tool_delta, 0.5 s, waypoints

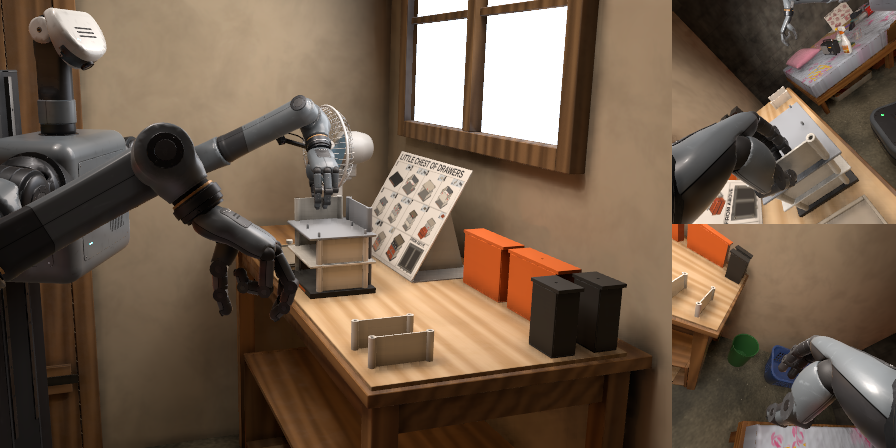R -107 302 899, 0 100 0, 100 0 -8, 50, tips 17 14 124, 27 80 125, 6 80 125, -13 40 67. L -39 322 1741, 0 99 -11, -30 10 95, 20, tips 16 -28 123, 25 -65 125, 6 -64 124, -13 -40 67. Base. Camera 1262, 0 21 98, 100 -1 0

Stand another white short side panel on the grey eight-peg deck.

R500500500500500500499t500500500i500500500m500500499r500500500 L503462458500500500501t500500500i500500500m500500500r500500500
